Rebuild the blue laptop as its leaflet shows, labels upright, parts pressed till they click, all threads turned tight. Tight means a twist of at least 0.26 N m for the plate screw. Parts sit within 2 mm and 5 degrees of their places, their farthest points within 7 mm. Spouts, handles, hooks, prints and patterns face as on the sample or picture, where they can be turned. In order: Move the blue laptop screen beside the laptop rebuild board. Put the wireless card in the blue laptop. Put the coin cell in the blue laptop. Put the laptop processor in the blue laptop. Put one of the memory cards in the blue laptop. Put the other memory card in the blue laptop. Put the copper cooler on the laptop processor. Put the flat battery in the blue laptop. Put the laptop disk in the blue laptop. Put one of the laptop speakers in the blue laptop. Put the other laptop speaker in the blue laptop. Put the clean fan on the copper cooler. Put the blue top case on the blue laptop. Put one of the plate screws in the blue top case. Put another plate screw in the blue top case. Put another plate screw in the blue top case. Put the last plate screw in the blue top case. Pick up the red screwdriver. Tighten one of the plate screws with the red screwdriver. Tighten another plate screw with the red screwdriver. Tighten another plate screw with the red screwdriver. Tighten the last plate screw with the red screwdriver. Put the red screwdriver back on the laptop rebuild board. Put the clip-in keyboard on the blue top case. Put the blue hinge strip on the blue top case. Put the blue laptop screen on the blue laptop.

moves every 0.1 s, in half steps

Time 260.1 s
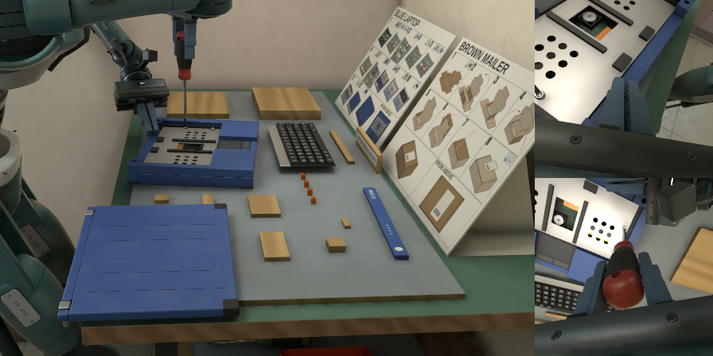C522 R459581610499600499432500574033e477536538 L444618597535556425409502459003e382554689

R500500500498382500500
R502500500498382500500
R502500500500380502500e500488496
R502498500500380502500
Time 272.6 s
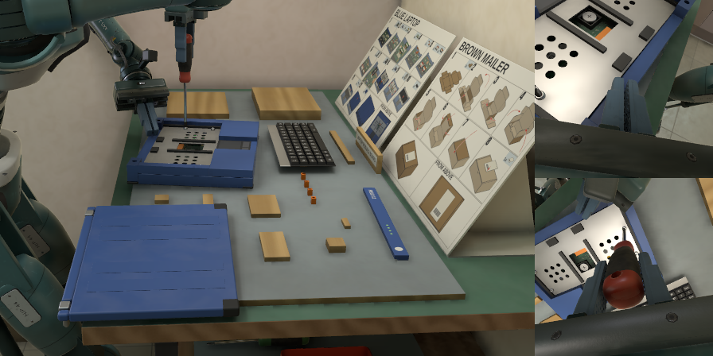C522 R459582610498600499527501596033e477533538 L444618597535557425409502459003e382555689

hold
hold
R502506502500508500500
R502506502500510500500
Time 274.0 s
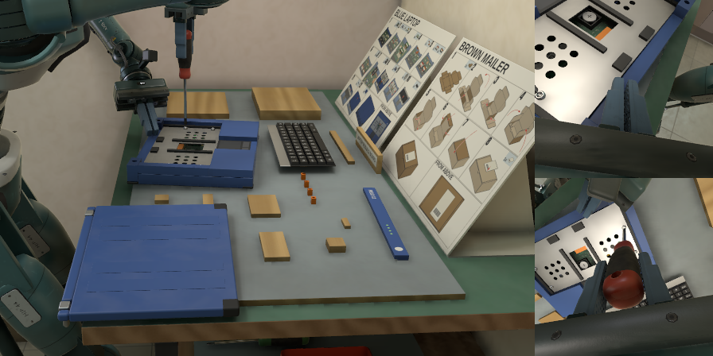C522 R459580610498600499522501597033e476532538 L444618597535556425409502459003e382555689

R502498498500494502500
R502490486500466502500
R503482472500432500500
R502484460500408500500
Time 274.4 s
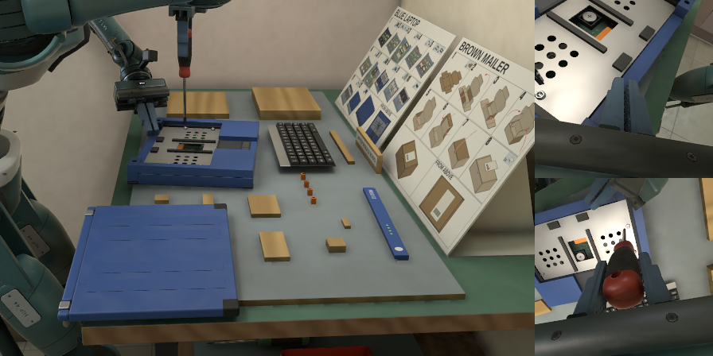C522 R459579607498600499497501600033e478532535 L444618597535556425409502459003e382555689

R503492454500396502500
R503498452500392502500
R503500454500390502500
R503500456500390500500e512500463
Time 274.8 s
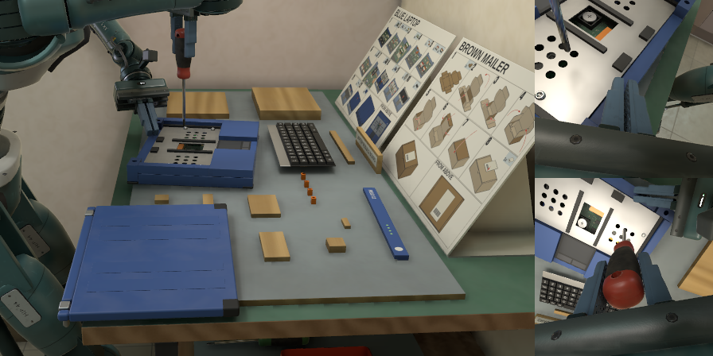C522 R460577597499600498427500569033e481533527 L445618597535556425409502459003e382555689

R503500458500388500500e510492461
R502500460500390502500e511498459
R502500462500390502500e510508461
R504500462500390502500e508510467
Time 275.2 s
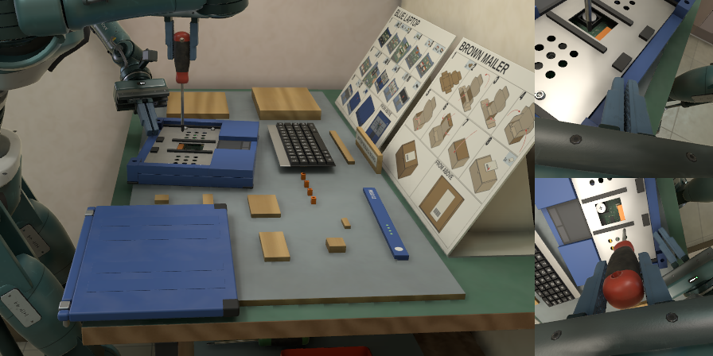C522 R460577588499600498400499494033e484533519 L444618597535556425409502459003e382554689

R502502462500390500500e506504466
R502500464500390502500e504486460
R502498464500390502500e504490460
R502500462500390502500e504506462
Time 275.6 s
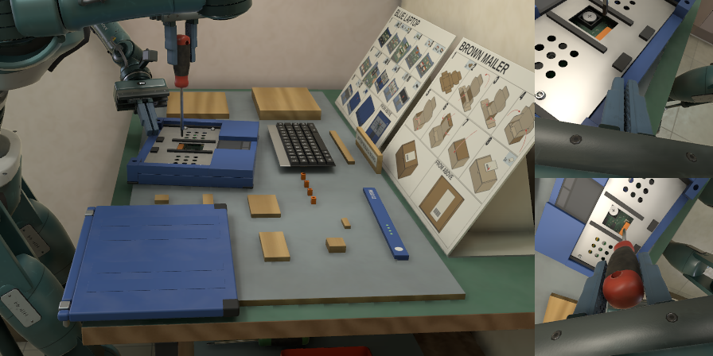C522 R461577580500600499436499423033e485532510 L444618597535556425409502459003e382554689

R502502462500390500500e504514462
R504500462500390500500
R502500462500390502500e503510458
R502500460500388502500e499492454
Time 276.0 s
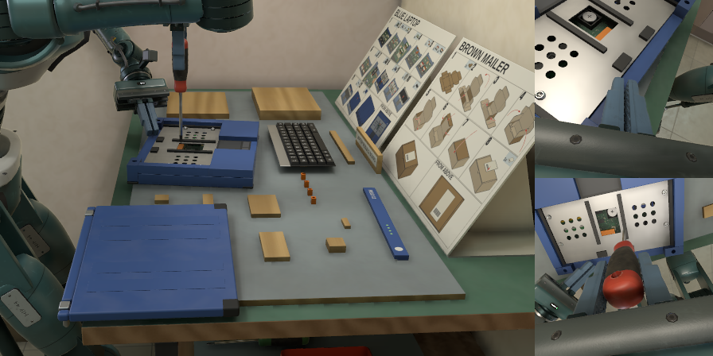C522 R461578572500600500512500401033e486535502 L444618597535556425409502459003e382554689

R502500460500388500500e497492455
R503500458500390500500e497508455
R503500456500390500500e495514455
R503500452500390500500
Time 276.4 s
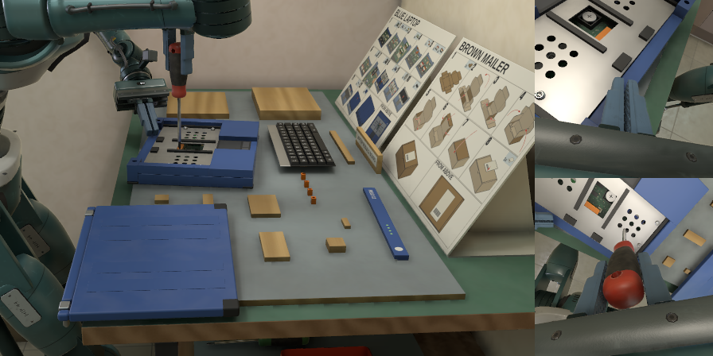C522 R462578563500600501580501441033e485536492 L444618597535556425409502459003e382555689

R502500450500392500500
R501500452498404502500
R503502458498422500500
R503500476500454500500
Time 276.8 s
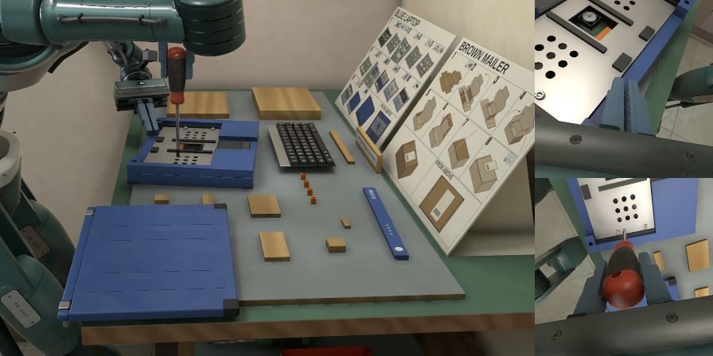C522 R462578553499600501600501506033e483540482 L445618597535556425409502459003e382555689

R501500492
R500500500
hold
R498500500
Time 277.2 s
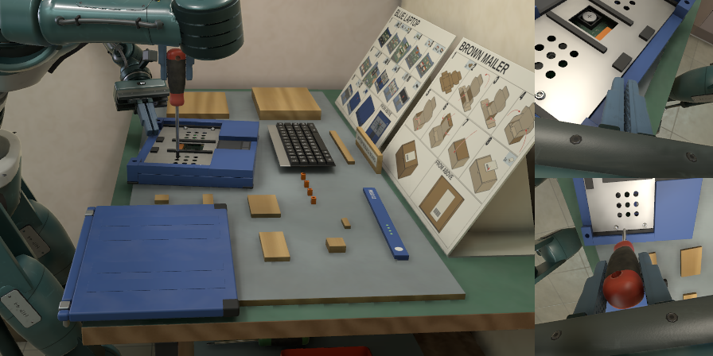C522 R462578551499600501599501513033e483540481 L444618597535556425409502459003e382555690

R484506502
R472510503
R478512502
R492512501
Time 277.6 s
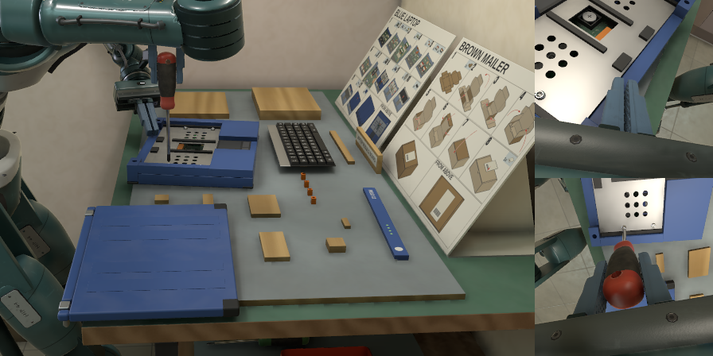C522 R458580552499600501599501513033e483541482 L444618597535556425409502459003e382555690

R500512502
R502512502
hold
hold
hold
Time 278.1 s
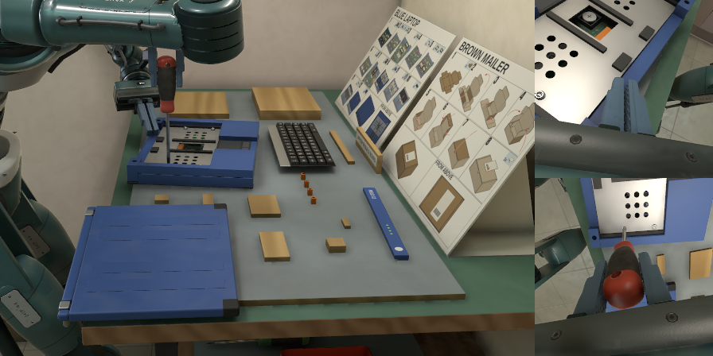C522 R458581552499600500599501513033e483542482 L444618597535556425409502459003e382555689

R502506500500544500500e501494494
R502506500500590500500
R502506500500612500500
R502506500500614500500e499486492
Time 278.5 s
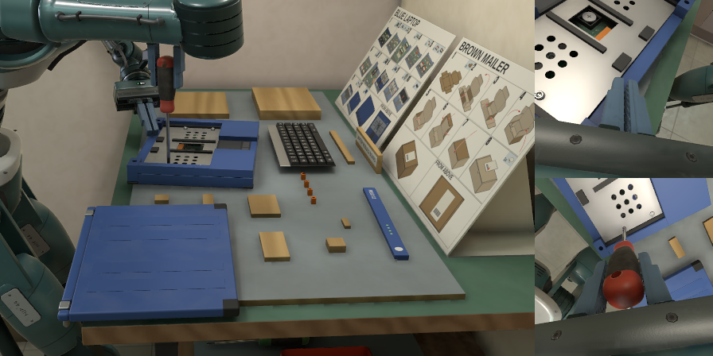C522 R458582552500600501593501462033e483540482 L444618597535556425409502459003e382554689

R502506498500614500500
R502506498500612500500
R502506500500614500500
R500506500500614500500
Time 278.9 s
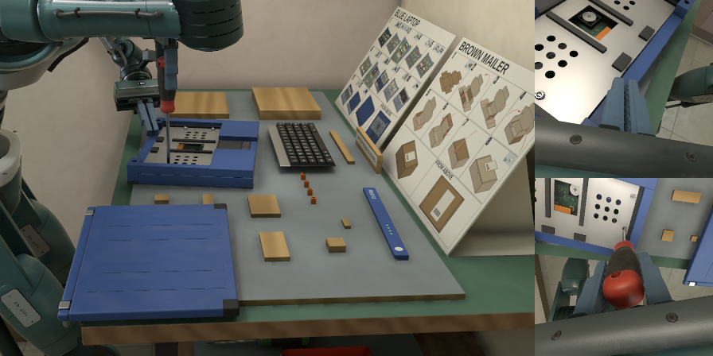C522 R458582551500600501535500406033e483537481 L444618597535556425409502459003e382555689

R500506500500614500500
R500506500500612500500e498484502
R500506500500612500500
R500506500500614500500
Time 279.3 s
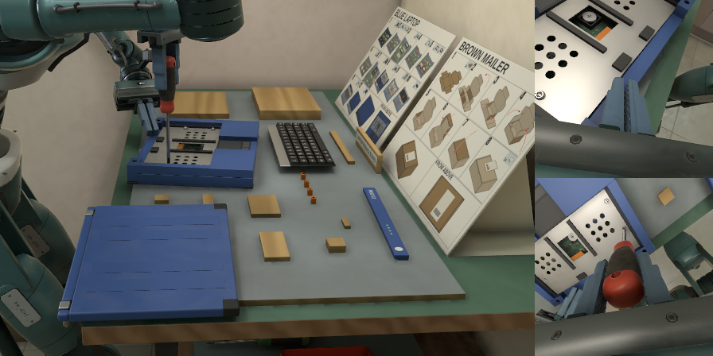C522 R458582551501600500455500411033e482534481 L444618597535556425409502459003e382554689

R500506500500614500500
R500506500500614500500
R502506500500614500500e498488498
R502506500500614500500
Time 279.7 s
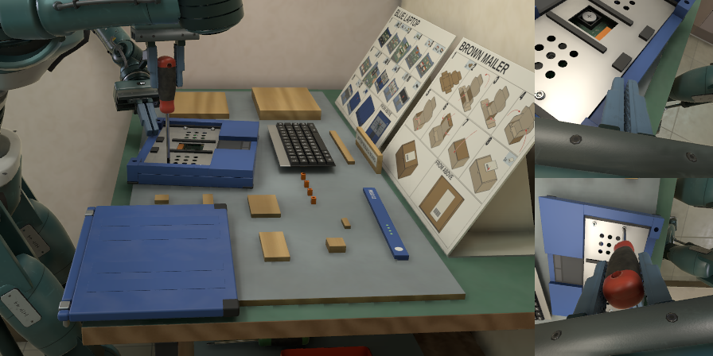C522 R457582551500600499404500473033e482532481 L444618597535556425409502459003e382554689

R502506500500614500500
R500506502500614500500e498486500
R500506502500614500500
R500506502500612500500
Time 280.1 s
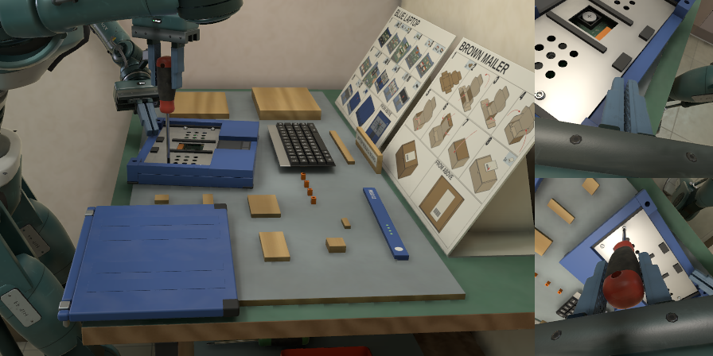C522 R457582551500600498415500553033e482528481 L444618597535556425409502459003e382554689

R502506500500614500500e494482495
R502506500500614500500
R502506500500614500500
R502506502500614500500
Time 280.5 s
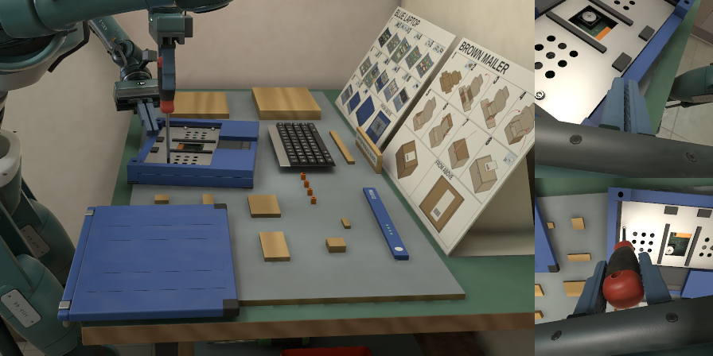C522 R457582552499600499482501598033e481525480 L444618597535556425409502459003e382555689

R502506502500614500500
R502506500500614500500
R502506500500614500500e494480495
R502506500500606500500
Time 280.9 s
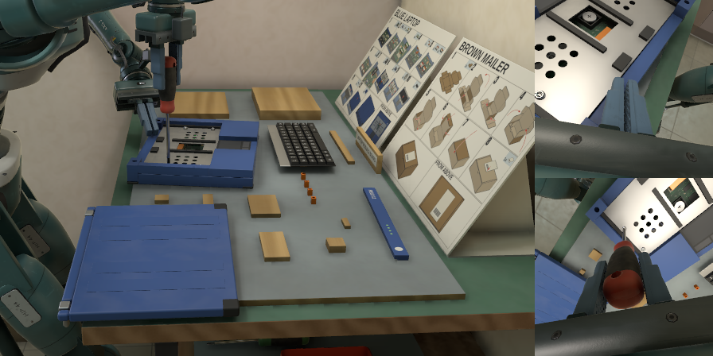C522 R458582552498600500560501580033e480521480 L444618597535557425409502459003e382554689

R502506500500568500500
hold
R502506500500506500500
hold
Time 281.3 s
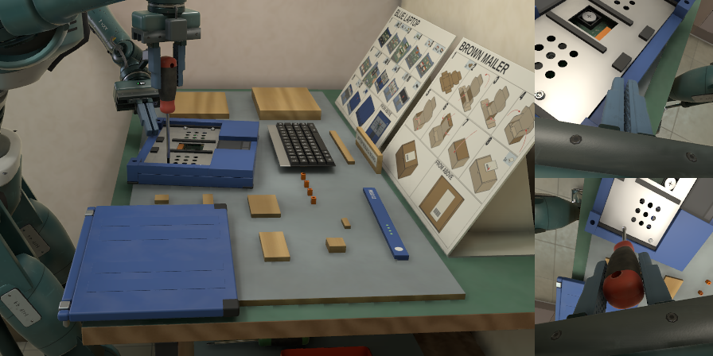C522 R458582552498600500581501558033e479520480 L444618597535556425409502459003e382554689

hold
R500498500500496500500
R500490500500484500500
R500490500500446500500
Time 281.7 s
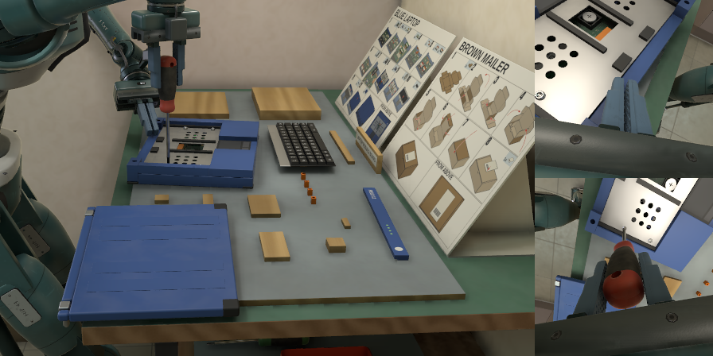C522 R457581551498600500578501562033e479520479 L445618597535556425409502459003e382554689

R502494500500406500500
R502500500500386500500
R502500500500382500500
R500500502500382500500e506516503
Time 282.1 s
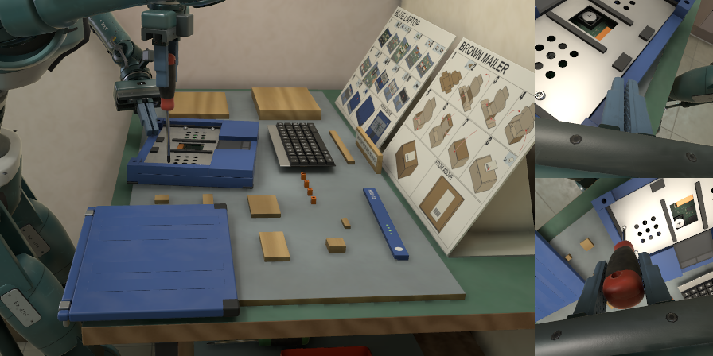C522 R458580551498600499513501599033e480524480 L444618597535556425409502459003e382554689

R500500500500382500500
R500500500500382500500
R502500500500382500500
R502500500500382502500e502510502
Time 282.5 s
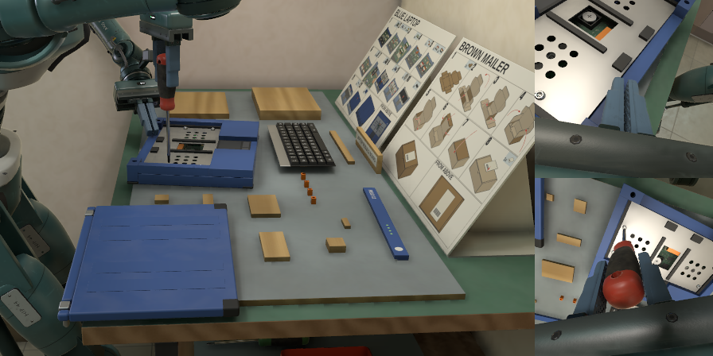C522 R458580551499600499433500574033e481528481 L444618597535556425409502459003e382554689

R500500500500382500500
R500500500500380500500
R500500500500380500500
R502500500500382500500
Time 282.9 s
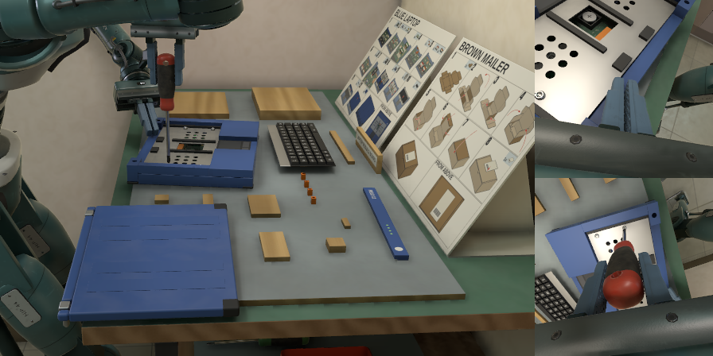C522 R458580551500600499400500496033e482531481 L444618597535556425409502459003e382555689

R502500502500382502500
R502500500498382500500e502510504
R502500502500380500500
R500498500500380500500
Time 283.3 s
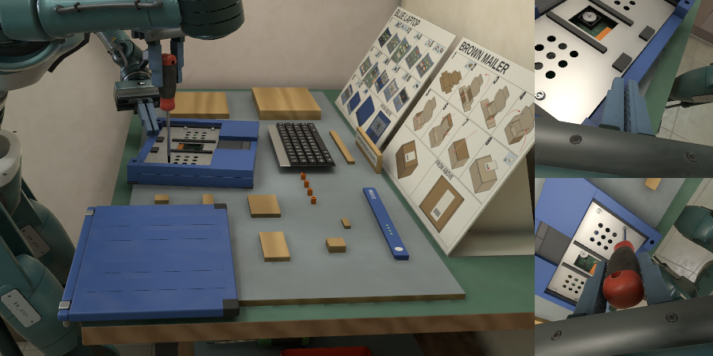C522 R458580551501600499439500420033e483534481 L444618597535556425409502459003e382555689

R502500500500382502500
R502500500500382500500
R500500502500382500500e502512498
R500500502500380500500
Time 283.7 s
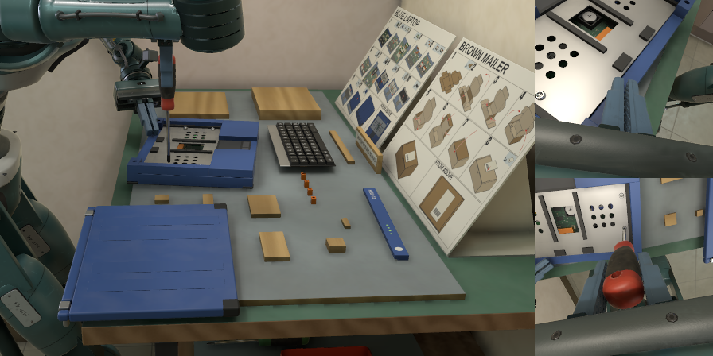C522 R458580551500600501522501402033e483538481 L445618597535557425409502459003e382554689

R500500502500390500500
R502500500498430500500
R500500500498474500500
hold
